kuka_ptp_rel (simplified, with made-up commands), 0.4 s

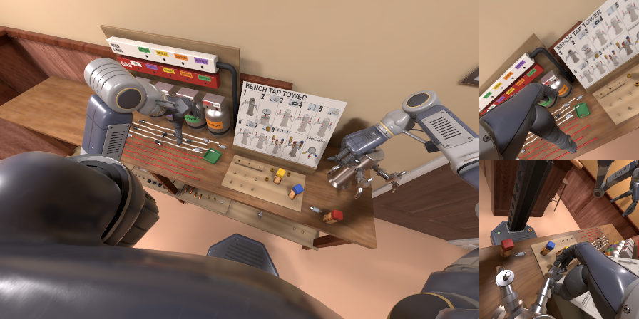R joints 37 83 -92 48 120 -99 -113, 520 -243 1007, 0 0 -100, -57 82 0, 30, tips 15 23 124, 24 69 125, 6 68 125, -10 43 56, -22 42 51. L joints 74 58 -50 130 60 -108 27, 382 295 1131, 0 0 -100, -100 0 0, 96, tips 15 12 123, 21 -106 124, 4 -106 125, -13 -107 122, -28 -104 102. Torso joints 659. Base. Camera 99 23 1506, 50 18 -85, 33 -94 0

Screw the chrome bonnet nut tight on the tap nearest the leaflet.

R: GRIP(41.8)
R: SET_thumb({thumb_x 0.0, thumb_y -3.6, thumb_z 0.0})
R: SET_index({index_x 0.0, index_y 4.8, index_z 0.0})
R: SET_middle({middle_x 0.0, middle_y 4.8, middle_z 0.0})
R: SET_ring({ring_x 0.3, ring_y -2.6, ring_z 5.5})
R: SET_little({little_x -0.1, little_y -2.4, little_z 4.7})
